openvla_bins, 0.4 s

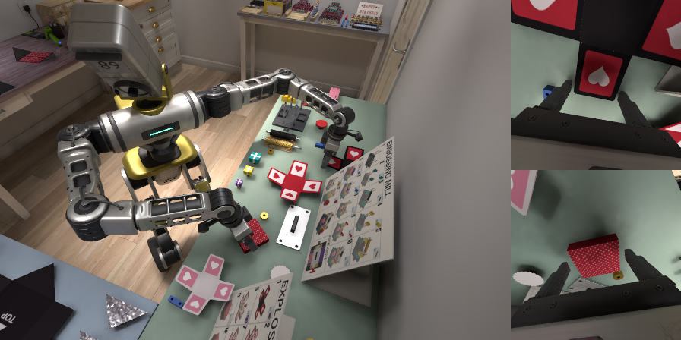R -32 196 826, 25 55 80, -50 -64 59, 101. L 290 -48 1099, -11 66 74, -34 68 -65, 85. Base. Camera 774, 2 -69 -72

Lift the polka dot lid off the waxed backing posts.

132 136 140 128 128 128 234 128 128 128 128 128 128 185 128 128 128
